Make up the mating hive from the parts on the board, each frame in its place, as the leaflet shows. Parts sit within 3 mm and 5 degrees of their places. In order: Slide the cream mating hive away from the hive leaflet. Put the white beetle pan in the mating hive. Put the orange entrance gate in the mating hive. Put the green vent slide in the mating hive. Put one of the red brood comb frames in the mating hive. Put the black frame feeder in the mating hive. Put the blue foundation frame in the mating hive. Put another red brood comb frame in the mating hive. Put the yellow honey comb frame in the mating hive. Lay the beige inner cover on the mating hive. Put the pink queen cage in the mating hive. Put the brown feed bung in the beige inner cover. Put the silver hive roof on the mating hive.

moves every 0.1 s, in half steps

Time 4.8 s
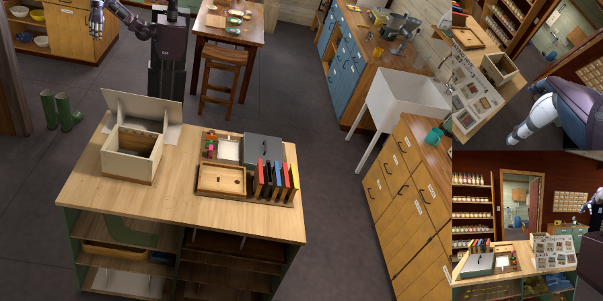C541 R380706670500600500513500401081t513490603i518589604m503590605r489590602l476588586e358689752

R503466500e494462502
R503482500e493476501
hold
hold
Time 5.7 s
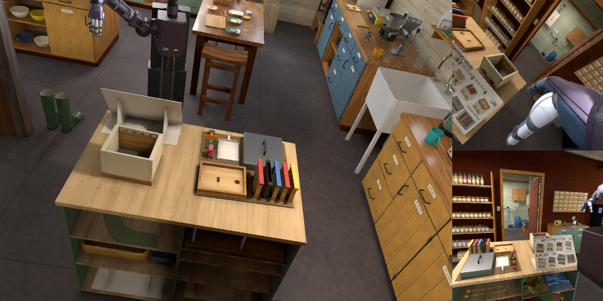C541 R380703670500600500513500401081t513490603i518589604m503590605r489590602l476588586e357683752

B497493507
B496489512
B495485516
B493480520
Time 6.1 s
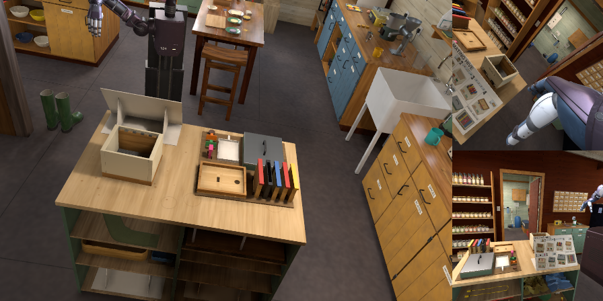C541 R379703668500600500517500401081t513490603i518589604m503590605r489590602l476588586e354684750

B491475525
B490471529
B490467533
B489463537
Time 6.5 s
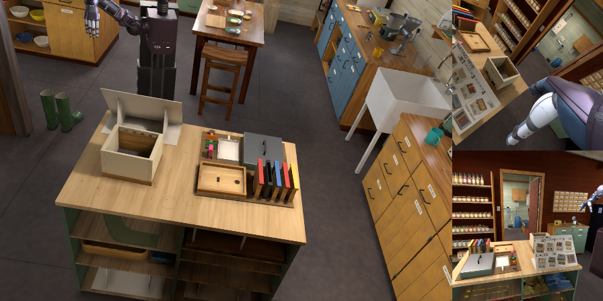C541 R376703665500600500525500403081t513490603i518589604m503590605r489590602l476588586e345684744

B487459542
B486456545
B485453548
B484449552
